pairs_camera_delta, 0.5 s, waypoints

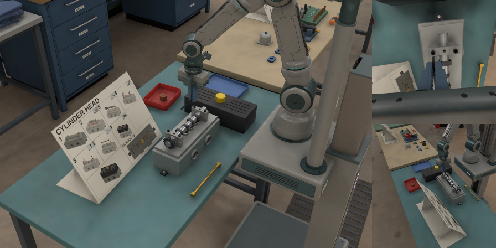R 27 -99 1674, 0 79 62, 84 33 -43, 4. Camera 1144, 0 -79 -61

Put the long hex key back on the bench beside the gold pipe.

position x=+2 y=+4 z=+10 rotation rx=+0.0 ry=+5.6 rz=+4.1 grip=-4
